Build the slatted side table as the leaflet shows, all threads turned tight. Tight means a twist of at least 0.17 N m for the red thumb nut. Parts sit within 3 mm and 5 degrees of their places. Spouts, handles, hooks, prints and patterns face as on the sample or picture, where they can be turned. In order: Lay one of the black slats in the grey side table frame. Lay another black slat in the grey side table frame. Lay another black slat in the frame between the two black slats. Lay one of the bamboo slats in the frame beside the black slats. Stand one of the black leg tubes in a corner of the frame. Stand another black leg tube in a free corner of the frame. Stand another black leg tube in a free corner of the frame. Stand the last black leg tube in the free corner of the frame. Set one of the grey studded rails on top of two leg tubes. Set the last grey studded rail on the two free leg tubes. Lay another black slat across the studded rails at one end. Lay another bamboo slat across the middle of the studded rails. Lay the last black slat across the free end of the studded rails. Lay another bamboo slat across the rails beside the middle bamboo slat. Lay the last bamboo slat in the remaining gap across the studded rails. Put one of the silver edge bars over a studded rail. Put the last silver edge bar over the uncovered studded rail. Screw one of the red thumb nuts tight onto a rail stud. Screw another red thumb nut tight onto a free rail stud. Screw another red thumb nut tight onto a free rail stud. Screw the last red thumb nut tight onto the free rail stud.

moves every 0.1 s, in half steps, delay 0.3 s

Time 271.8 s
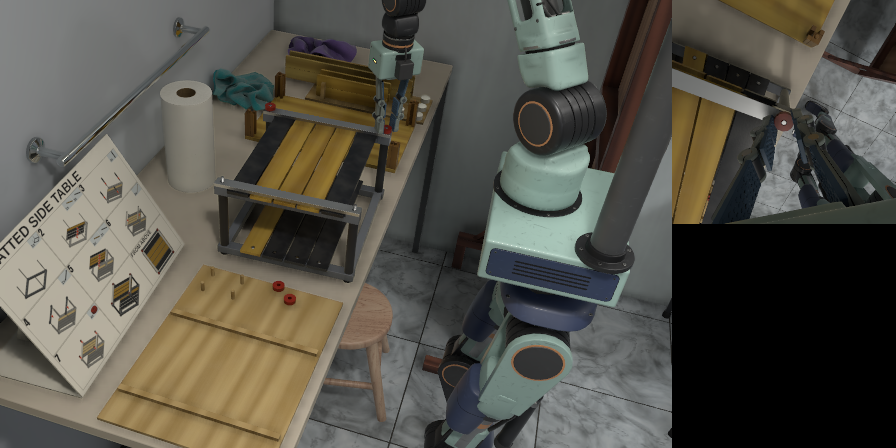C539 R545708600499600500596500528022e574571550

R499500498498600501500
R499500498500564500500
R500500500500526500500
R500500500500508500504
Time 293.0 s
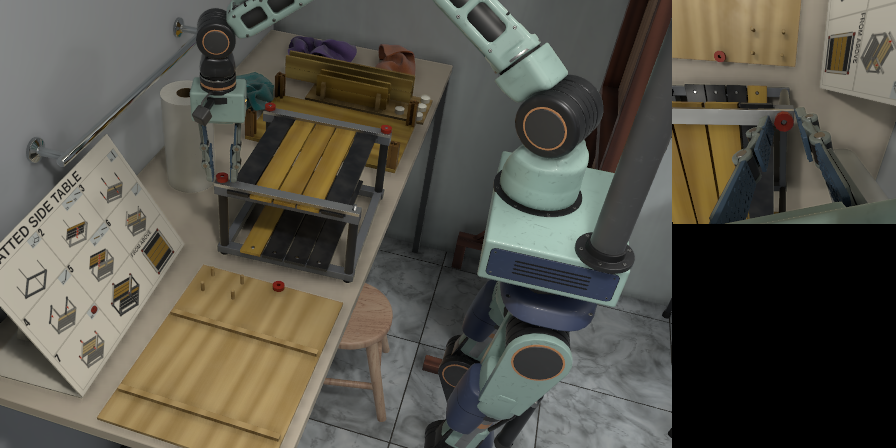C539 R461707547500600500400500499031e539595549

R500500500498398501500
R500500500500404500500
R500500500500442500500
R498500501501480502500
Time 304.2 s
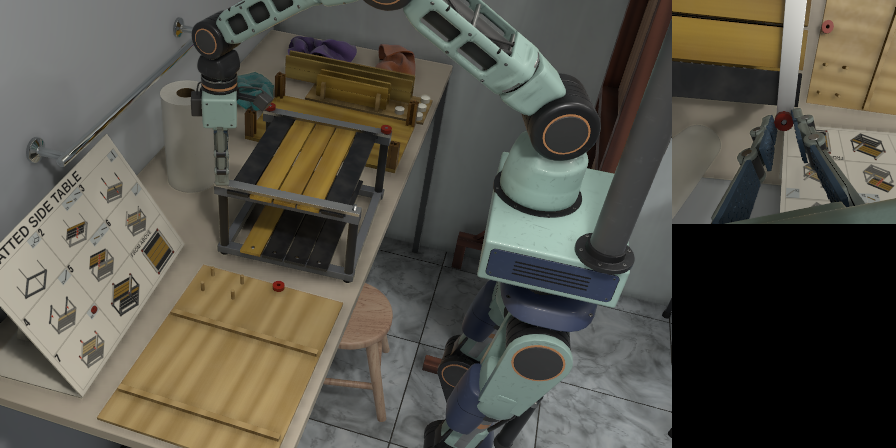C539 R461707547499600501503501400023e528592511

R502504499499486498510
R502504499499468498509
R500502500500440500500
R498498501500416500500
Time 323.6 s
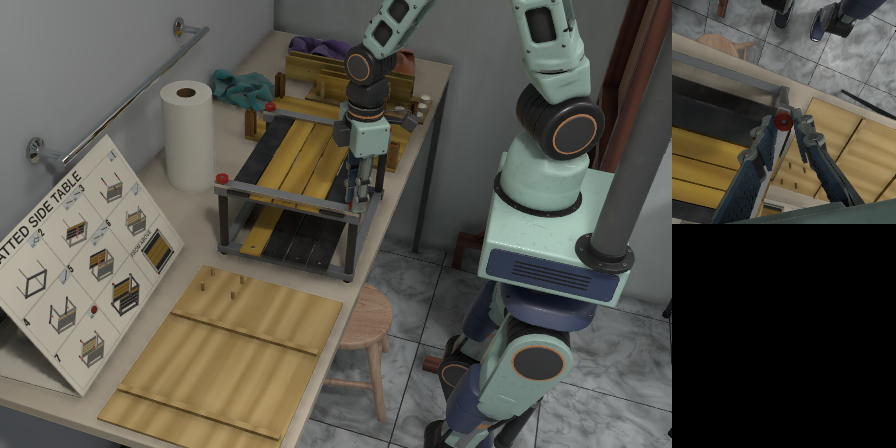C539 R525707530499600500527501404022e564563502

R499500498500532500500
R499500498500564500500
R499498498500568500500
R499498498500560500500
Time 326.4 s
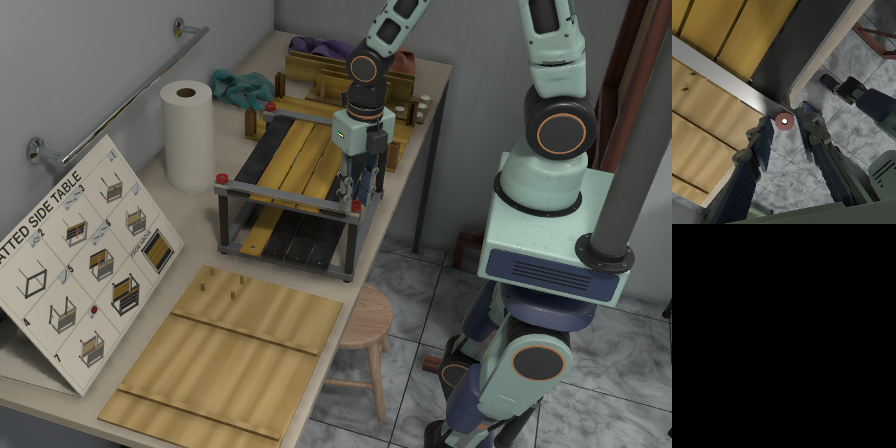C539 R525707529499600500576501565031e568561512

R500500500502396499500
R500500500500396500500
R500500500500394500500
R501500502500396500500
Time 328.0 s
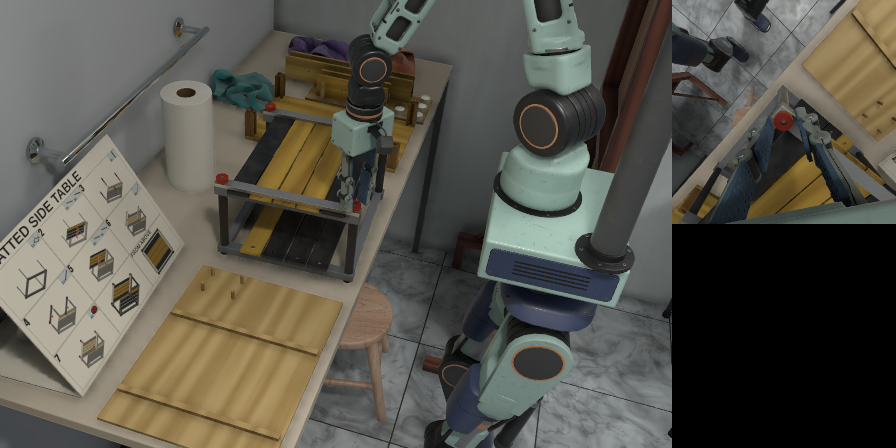C539 R525707529500600500429500429031e573563531

hold
R500500500500516500488
R500502500500532500500
R500502500500562500500
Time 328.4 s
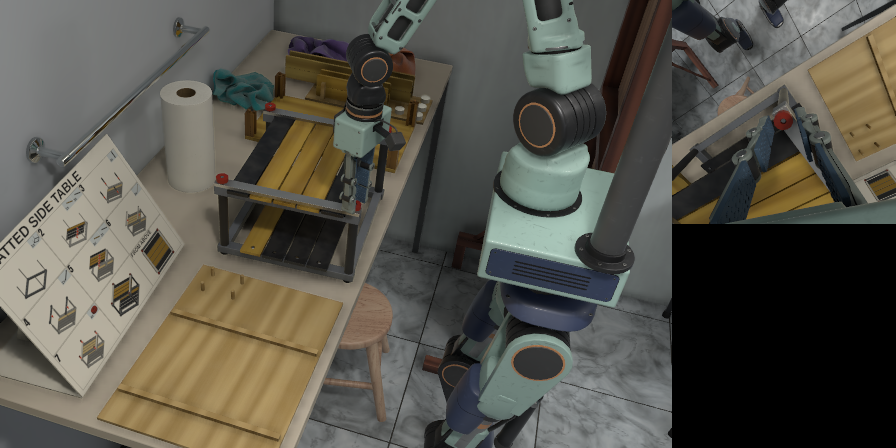C539 R525707529500600500443500418031e574563534

R500500500498590501500
R499500498498602501500
R499500498501602502500
R499500498501602502495
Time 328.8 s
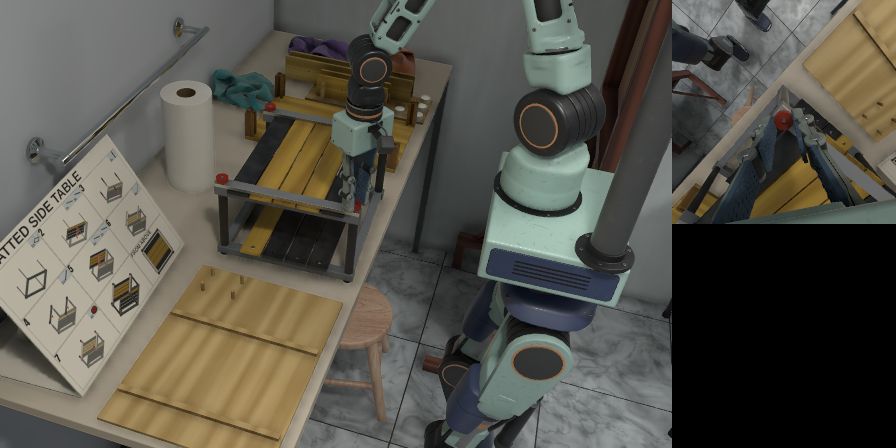C539 R525707529500600500418500443023e573563532

R499500498500604500500
R499500498498606501500
R499500498498604501500
R497500499500602500500
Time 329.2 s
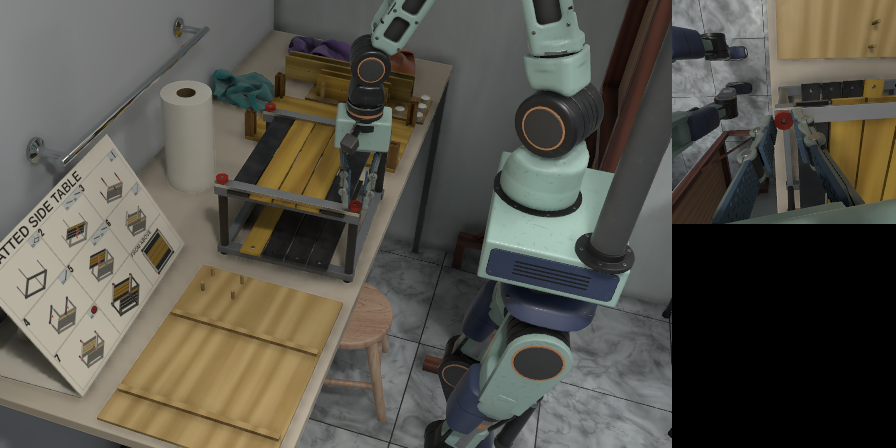C539 R525707529500600500402500518023e572562526

R496500497500604500500
R497500499500604500500
R497500499500604500500
R497500499500604500500
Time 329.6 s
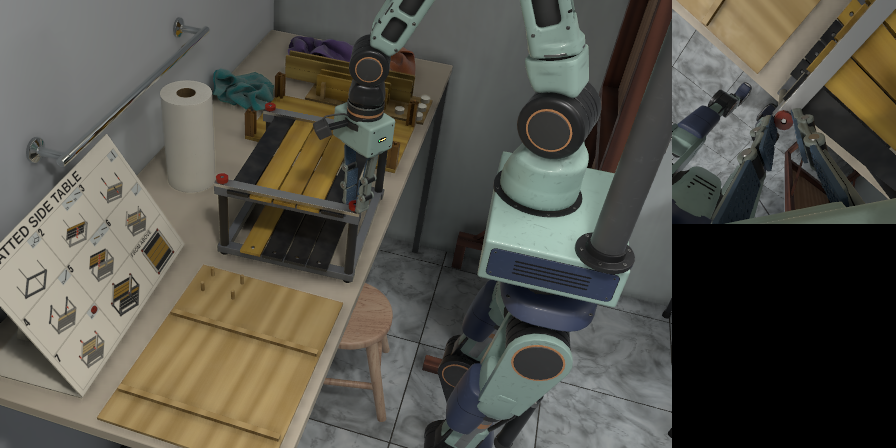C539 R525707529500600500444500583023e570561521

R497500499498604501500
R497500499500602500500
R497500499500604500500
R497500499500606500500
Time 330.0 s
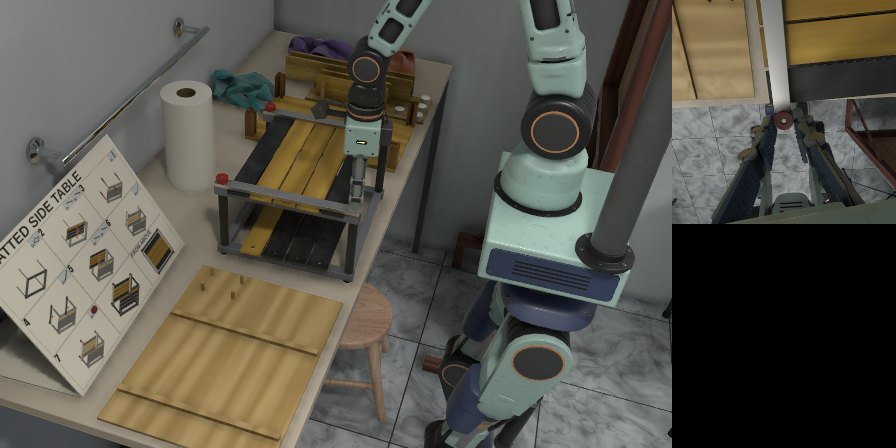C539 R525707529500600500510500599023e569561517

R497500499500604500500
R497500499501602502500
R497500499500604500500
R498500501500604500500
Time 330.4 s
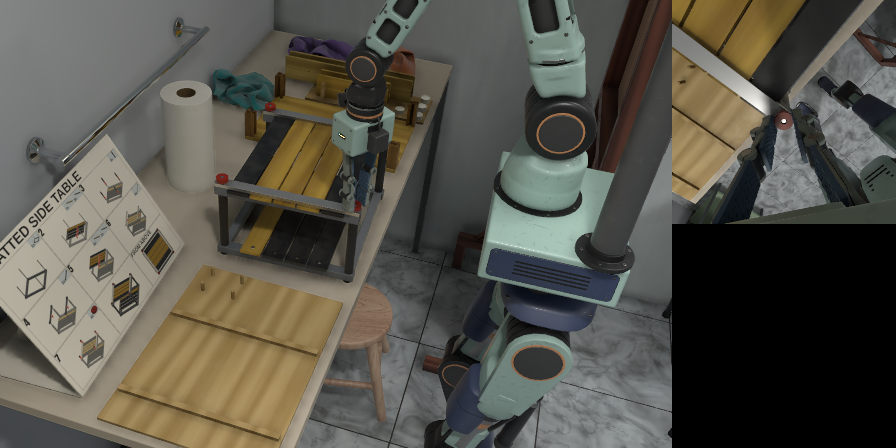C539 R525707529500600500584500555023e568561513

R498500501500604500500
R500500500500604500500
R500500500500604500500
R500502500500604500500
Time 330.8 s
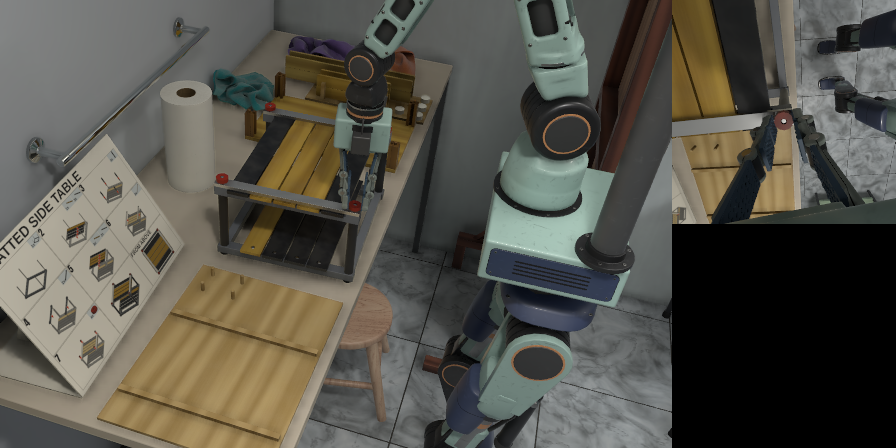C539 R525707529500600500598500479023e566562509

R499502498500602500500
R499502498500602500500
R499502498500596500500
R499502498500560500500
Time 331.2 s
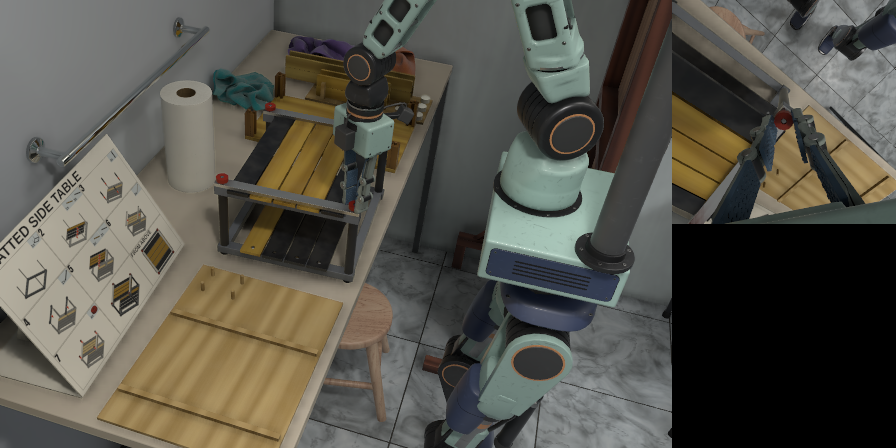C539 R525707529499600500553501415023e565562504

hold
hold
hold
R501500497500486500510
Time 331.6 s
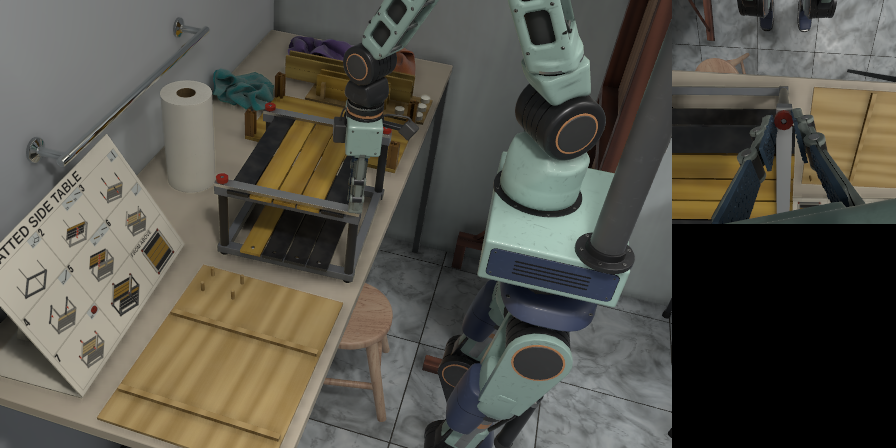C539 R525707529499600501500501400023e563563500

R501500497500468500509
R500502500500436500500
R500502500500408500500
R500500500500396500500
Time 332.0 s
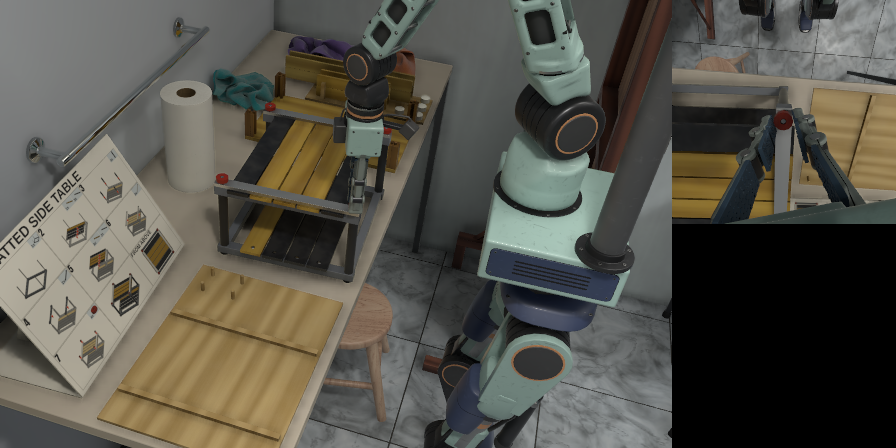C539 R525707529499600501506501400029e563563500

R500498500500394500500
R501498502500396500500
R500500500500396500500
R500500500500396500500
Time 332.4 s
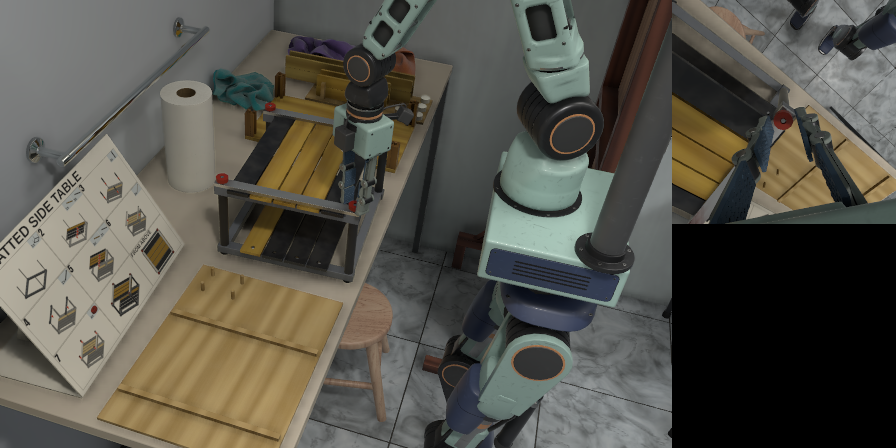C539 R525707529499600500568501427032e565562504

R500500500500396500500
R500500500500394500500
R500500500500394500500
R500500500500396500500
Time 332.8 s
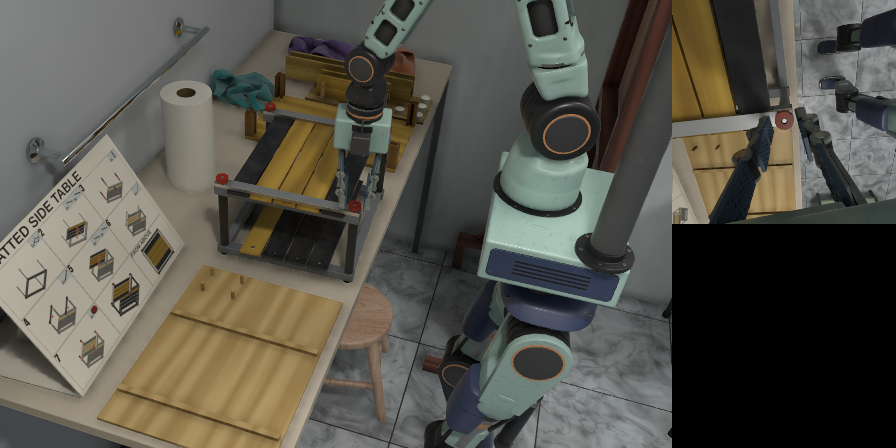C539 R525707529499600501600501498032e566562509

R500500500500394500500
R500500500500396500500
R501500502500396500500
R501500502500394500500
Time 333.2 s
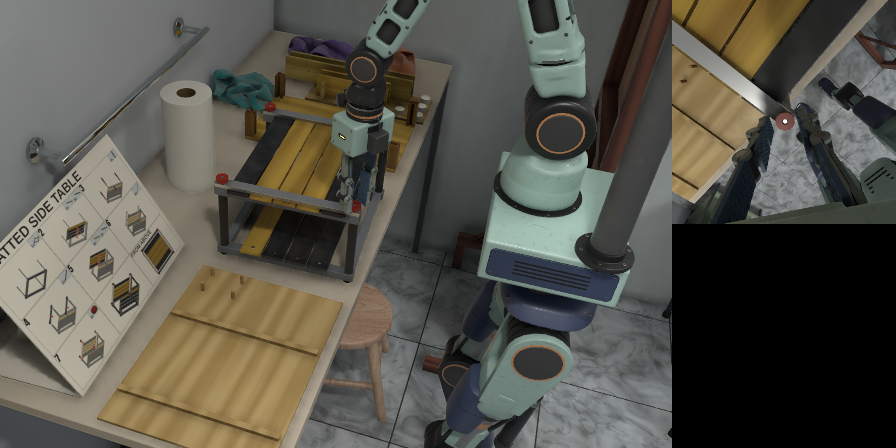C539 R525707529499600500571500571032e568561513

R500500500500394500500
R500500500500396500500
R500500500500396500500
R500500500500396500500
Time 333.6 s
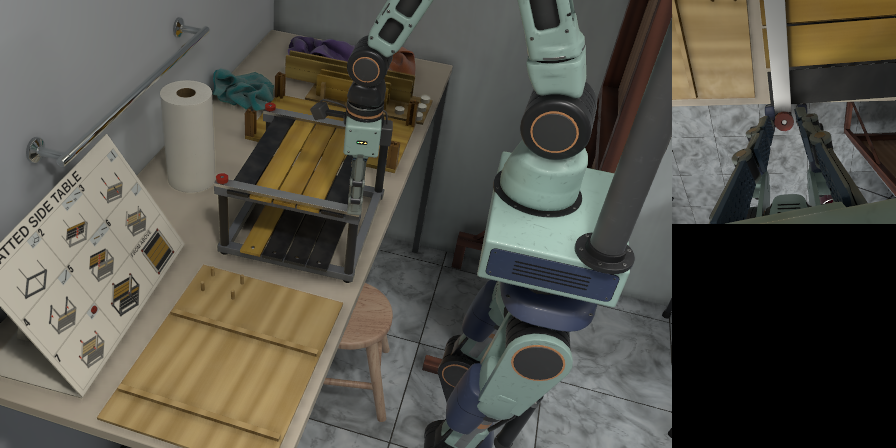C539 R525707529499600500498500600032e569561517

R500500500500396500500
R500500500500396500500
R500500500500396500500
R500500500501394502500
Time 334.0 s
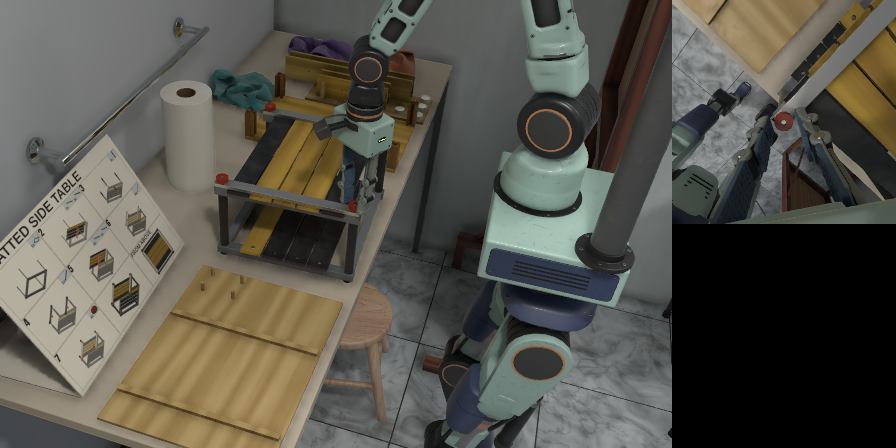C539 R525707529499600500427500568032e570561522

R500500500501394502500
R500500500502396499500
R500500500502396499500
R500500500500396500500
